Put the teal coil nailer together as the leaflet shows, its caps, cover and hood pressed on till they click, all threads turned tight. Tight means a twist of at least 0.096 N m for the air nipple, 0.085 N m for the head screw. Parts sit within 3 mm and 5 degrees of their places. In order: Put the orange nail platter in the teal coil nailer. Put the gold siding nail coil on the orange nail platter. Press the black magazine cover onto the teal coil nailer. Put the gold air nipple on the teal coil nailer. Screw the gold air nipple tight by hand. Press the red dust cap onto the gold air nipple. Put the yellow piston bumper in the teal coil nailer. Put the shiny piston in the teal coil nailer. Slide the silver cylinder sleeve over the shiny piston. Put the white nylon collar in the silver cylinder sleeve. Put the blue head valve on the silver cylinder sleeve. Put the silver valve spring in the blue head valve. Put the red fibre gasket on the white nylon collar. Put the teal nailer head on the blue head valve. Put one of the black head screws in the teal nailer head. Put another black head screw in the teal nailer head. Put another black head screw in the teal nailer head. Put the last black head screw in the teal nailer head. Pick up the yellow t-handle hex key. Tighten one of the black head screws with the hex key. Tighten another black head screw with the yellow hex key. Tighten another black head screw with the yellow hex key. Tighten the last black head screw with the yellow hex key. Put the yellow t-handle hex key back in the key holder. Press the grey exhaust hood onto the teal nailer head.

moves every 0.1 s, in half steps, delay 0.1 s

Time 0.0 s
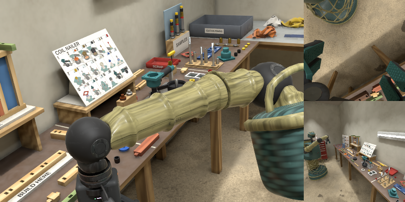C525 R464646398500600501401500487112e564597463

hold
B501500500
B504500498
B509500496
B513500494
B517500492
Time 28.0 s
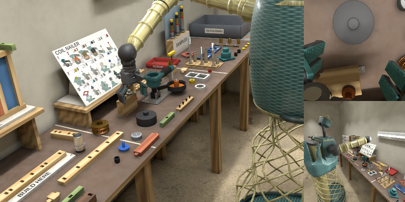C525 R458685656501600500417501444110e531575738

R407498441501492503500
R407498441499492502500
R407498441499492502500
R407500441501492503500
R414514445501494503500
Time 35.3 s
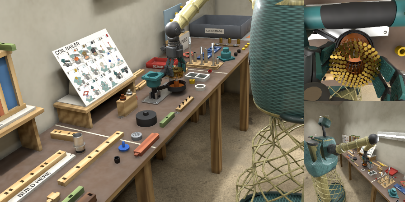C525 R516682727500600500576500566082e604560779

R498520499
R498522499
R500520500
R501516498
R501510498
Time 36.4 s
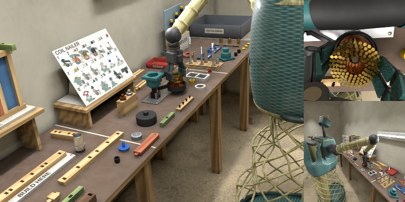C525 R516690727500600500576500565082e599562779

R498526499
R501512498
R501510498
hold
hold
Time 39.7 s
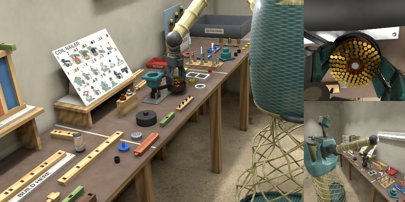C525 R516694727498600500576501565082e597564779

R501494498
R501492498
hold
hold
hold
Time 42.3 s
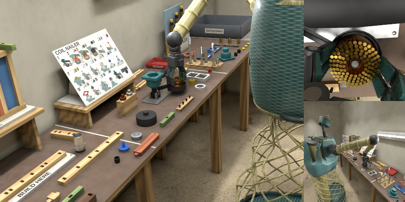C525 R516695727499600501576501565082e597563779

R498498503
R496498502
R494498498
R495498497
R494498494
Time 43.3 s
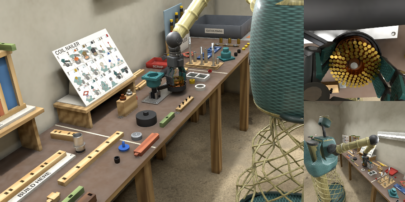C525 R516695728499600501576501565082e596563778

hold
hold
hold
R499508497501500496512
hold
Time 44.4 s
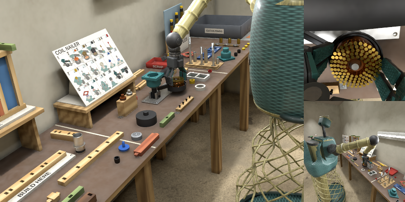C525 R516696727499600500576501565094e596564779

R503448495
R509426479501498498500
R515422459501496498500
R509442432500496500500
R500470409500496500462
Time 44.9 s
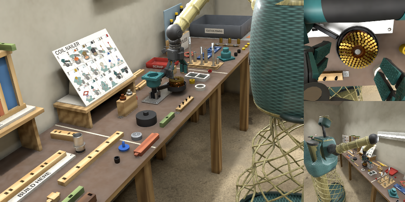C525 R518682723499600501575500566094e602559778

R483490400501494498500
R468498400499494497500
R456500404498494499500
R448498408497494501500
R442498411497494501500
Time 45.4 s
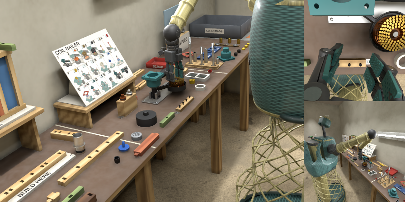C525 R512678698500600501572499569056e580549766

R439498411e407496441
R435498414499496502500
R436500416499494502500
R434500415497494501500
R434498415497494501500
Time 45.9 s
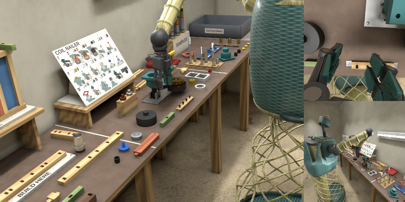C525 R496678676500600501569499573056e555546749

R434498415499494502500
R434502418
R440518424500496500500
R448534434500496500500
R467544456
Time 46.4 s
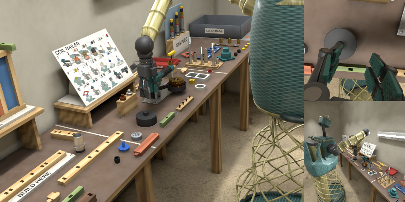C525 R479679654500600501565499576056e536549730

R486544481
R496528495
R500510500
hold
hold
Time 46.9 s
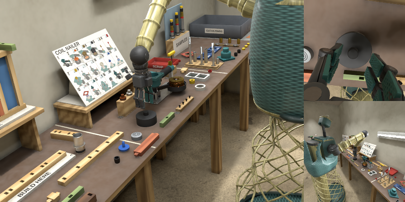C525 R474687648500600501564500577056e528554724

hold
hold
hold
R502502501
hold
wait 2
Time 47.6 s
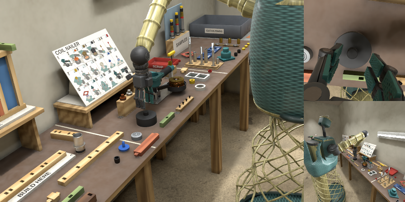C525 R475687648500600500564500576056e529554724

R495524497500498500484
R491546492
R493556493
R497546498
R501526498499500502500
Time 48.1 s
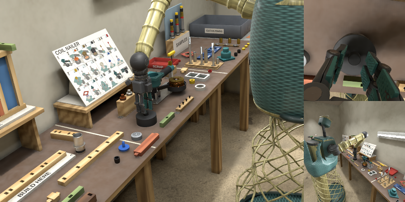C525 R473695647500600500564499577040e525559722

R501510498
R500502500
hold
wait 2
R500500500500500500460
hold
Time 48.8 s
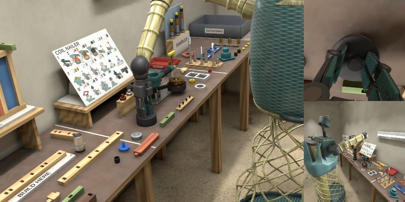C525 R473699647500600500564500577040e524561721

hold
hold
hold
hold
R501486498
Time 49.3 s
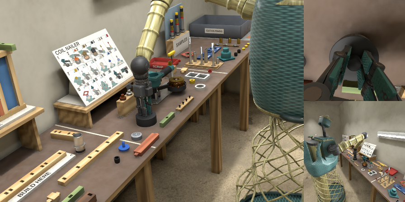C525 R473699647500600500564500577024e524561721

R501456498
R505426503
R516404508
R541414522
R571440538
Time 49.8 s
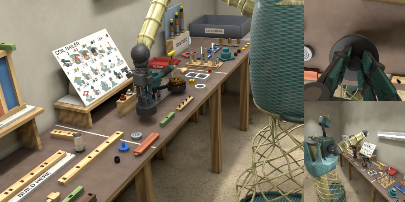C525 R476682649499600500564501577024e530553725

R591466551e569470565
R597480557
R594486565
R588486573
R579484579
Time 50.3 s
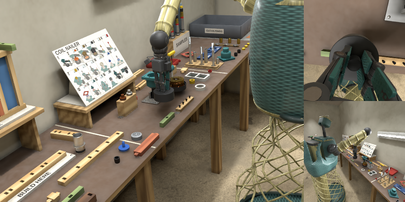C525 R499675663499600500564501577024e549544741

R571484588499498497500
R558486596
R547486603501500498500
R533486609
R521486610e610532566
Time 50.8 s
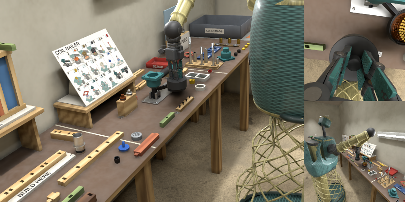C525 R515671688499600499563501577024e577544762

R508486614e604538557
R498486614e593540548
R492494613e578538538
R491508607503498499500e560536528
R491526585e534534520
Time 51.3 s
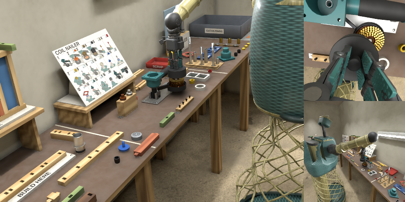C525 R517668718500600499563501578024e604555777

R495542552
R497542522
hold
R500504500
R501498498
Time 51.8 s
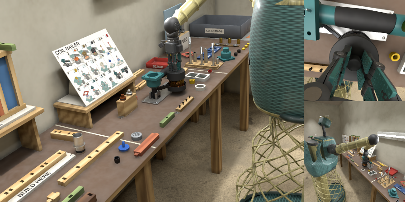C525 R515676728500600500563500578024e607561780

hold
hold
hold
R499498497
hold
hold
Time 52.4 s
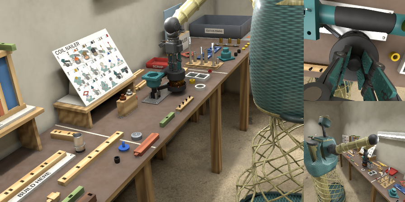C525 R516676728500600500563500578024e607561780

R498498499
hold
hold
R500506500
R500516500502500501500
R500532500
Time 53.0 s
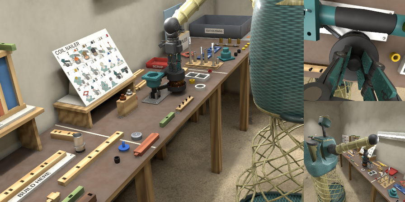C525 R515677728500600500563500578024e607561780

R500544500
R500546500
R501538498
R501520498
hold
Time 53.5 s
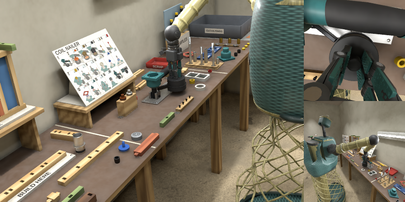C525 R515686728500600500563500578024e601563780

hold
R498512499
R498520499
R498528499
R498536499
hold
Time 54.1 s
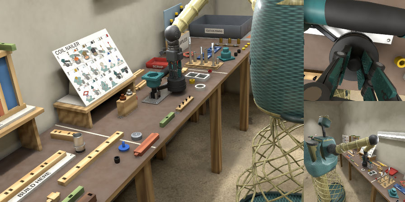C525 R515686728500600501562500578024e601563779

hold
R500516500
R500498500
R498494499
hold
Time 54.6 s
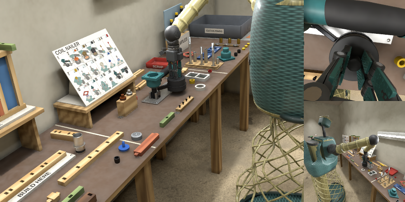C525 R515686728500600501563500578024e601563780

hold
R497496498499500502516
R498498499
R498500499
hold
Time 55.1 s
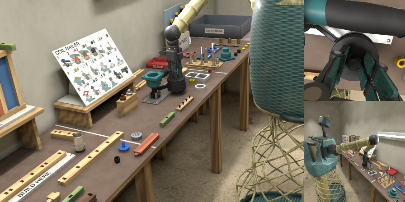C525 R515686728499600500563500578040e602563780

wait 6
R501500498
hold
hold
R501472498
R501442503502504501500
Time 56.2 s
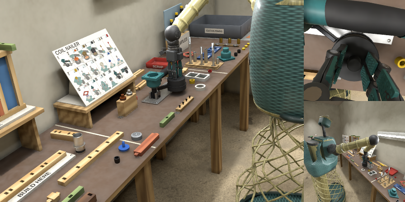C525 R515686728499600500563500578040e602563780

R497420522503522502500
R492420548505542503505e558492507
R483442575507556504500e549504509
R481470598507564504500e536506507
R481486608508564503500e522502503
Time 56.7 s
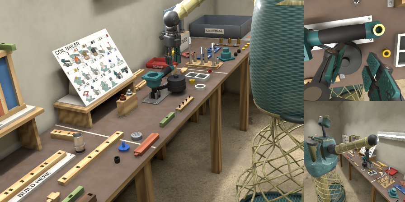C525 R513668740497600504584500554045e614561781

R480492609511562502500e512496501
R480492609511562502500e499492497
R480492609512564501500e491490496
R480496609511564498500
R482506606511566498500
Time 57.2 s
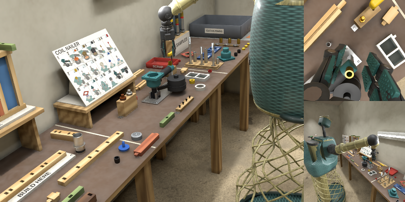C525 R508666769500599513600500498045e617561782

R484530593511566498500
R487554573511562498500
R491562542508542498500
R495556518506518499500
R501532503
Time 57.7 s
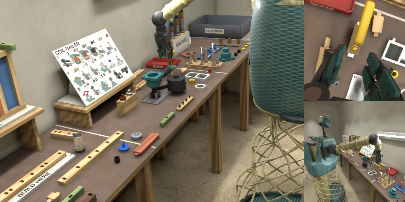C525 R505677789510598517587499451045e604560779

R501508498502500501500
hold
hold
R498518499500498500489
R498538499
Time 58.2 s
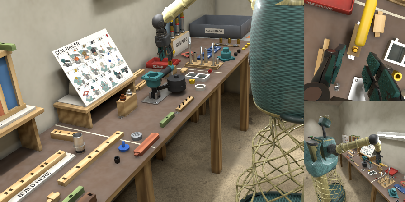C525 R505680789510598518587500450045e602561779

R500550500500498500500
R500552500
R501544498
R501532498
R501516498
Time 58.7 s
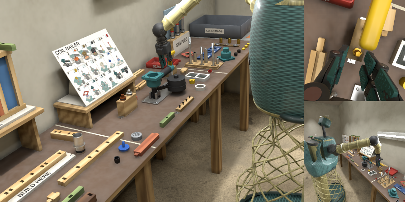C525 R505693789510598518587500451034e597565779

R501506498
hold
hold
R498498499500500500466
hold
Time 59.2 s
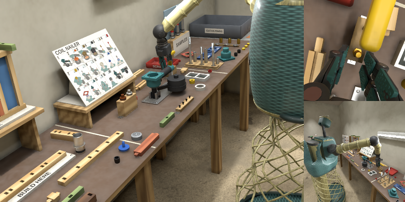C525 R505694789510598518587500451034e596566779

hold
hold
R500500500
hold
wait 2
R496476492
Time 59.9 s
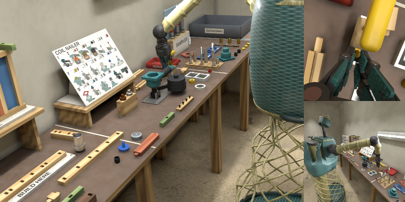C525 R505694789510598518587500451011e596566779

R493452486
R489432473
R492422461
R496422445
R502430432
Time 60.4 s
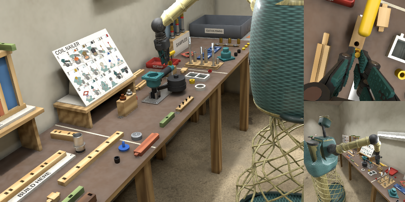C525 R503682784509598518587500451011e599560778

R503438423
R504442418
R502444417e500468486
R503448416e498468484
R503464416e489470483
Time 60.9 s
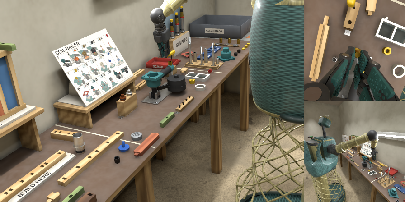C525 R504665764510598518587501452011e601550774

R504484421e481476482
R501510448e476492489
R501530477
R502526494
hold
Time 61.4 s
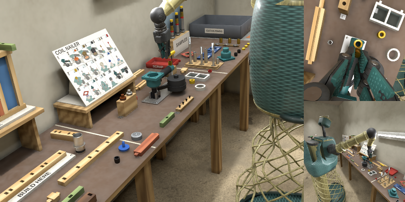C525 R505663748510598518587500451011e597546771

hold
hold
hold
R503504509499500502500
R511506517496500502500
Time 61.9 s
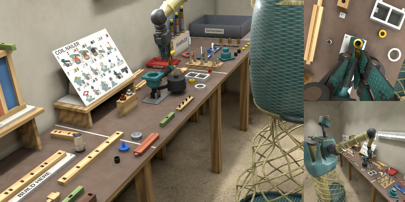C525 R505664748510598518587500451011e596546771

R512506518495500504500
R510506514
R506512506499500502500
R503518499
R501512498
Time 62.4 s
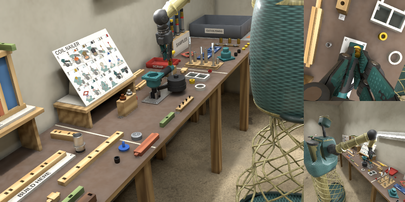C525 R507667752507599515587501452011e602550774

hold
hold
R497502501500500500523
hold
hold
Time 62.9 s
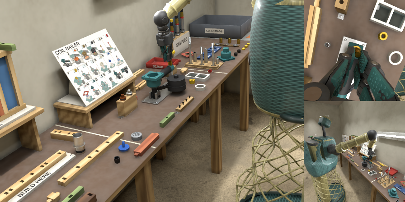C525 R507668752508599515587500451015e601550774

R501498498
hold
hold
hold
R504500501497458501495
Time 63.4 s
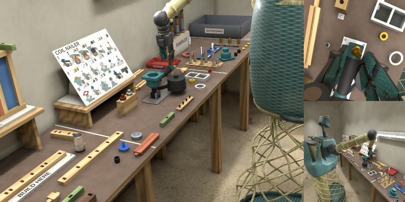C525 R507668752508599515587500451034e601550774

R512500501494416501500
R517500504494400501500
R513498506494402501500
R508500506494404498500
R507500507494406498500
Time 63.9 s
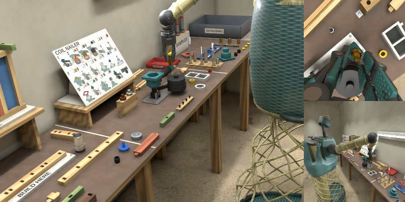C525 R510669753498599513599500516029e612557780

R506502509495406497500e540544519
R503502509497406498500
R500502507498408496500
R498500506499408494500
R497500505499406494500
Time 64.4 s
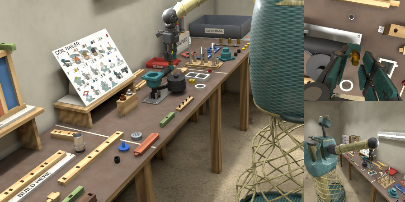C525 R511669755493600504551500586029e622567784

R495500504499404494500e500524507
R493500503499402494500
R494502501502400494500
R494500498503398495500
R496500495502398497500
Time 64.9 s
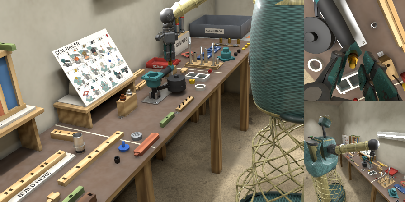C525 R509670757498600499465500594029e620570785

R498500496501398498500
R501502498500398500500
R500502500500396500500
R499502497500396500500
R499500497500398500500
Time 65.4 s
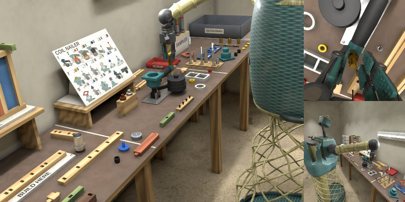C525 R509670756500600500403500525029e618572785

R501502498500398500500
R501502498500410500500
R501500498500448500500
hold
hold
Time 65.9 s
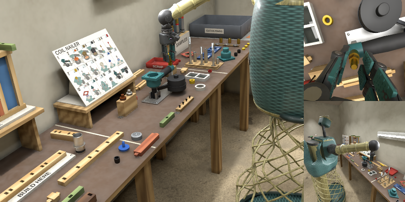C525 R509671756500600500414500449029e618573786

hold
R498500499500500500478
hold
hold
hold
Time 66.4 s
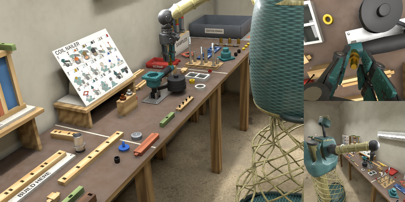C525 R509671756501600500415501448017e618573786

hold
hold
R496496502501514503500
R496498502502552501500
R496498502502588501500
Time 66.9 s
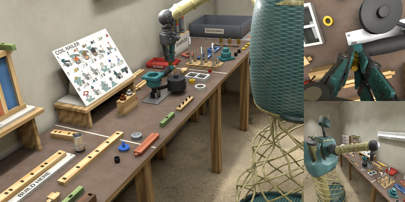C525 R510671756501600500413500451013e619574786

R494498501502602501500e500498500
R494498501502606501500
R494498501502606501500
R494498501502606501500
R494498501502606501500
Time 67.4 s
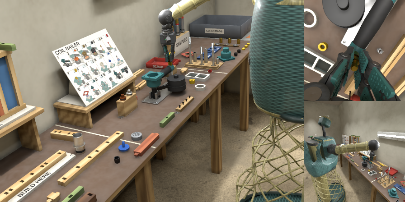C525 R510671756500600500407501537013e618572785

R494498501502608501500
R494498501502606501500
R494498501502606501500
R494498501500606500500
R494498501500606500500
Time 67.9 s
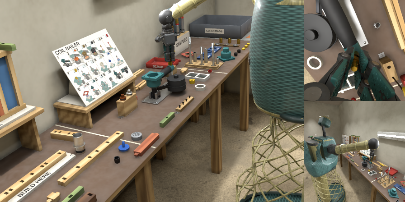C525 R510671756500600500478500598013e617569784

R494498501502606501500
R494498501502606501500
R494498501502606501500
R494498501502606501500
R494498501502606501500
